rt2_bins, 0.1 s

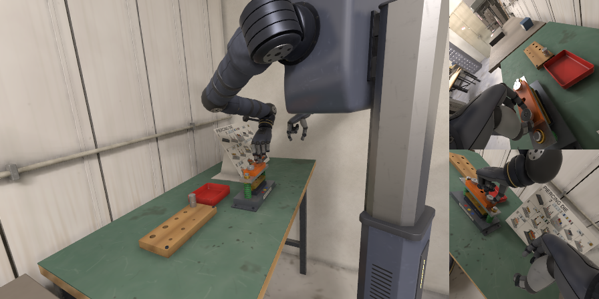R 360 -302 1013, 0 0 -100, 77 64 0, 23, tips 15 20 124, 15 73 126, 7 44 74, -10 41 66, -21 39 59. L 370 -40 962, 1 1 -100, 41 -91 0, 13, tips 15 -27 125, 15 -65 125, 7 -45 63, -10 -43 56, -22 -42 51. Base. Camera -240 598 1206, 78 -59 -21, -62 -78 -8

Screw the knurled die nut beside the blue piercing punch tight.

0 128 128 128 128 128 128 194 128 128 128 128 128 128 128 128 128 128 128 128 128 128 128 128 128 128 128 128 128 216 128 129 128 128 126 128 128 128 128 128 128 128 128 128 128 128 128 128
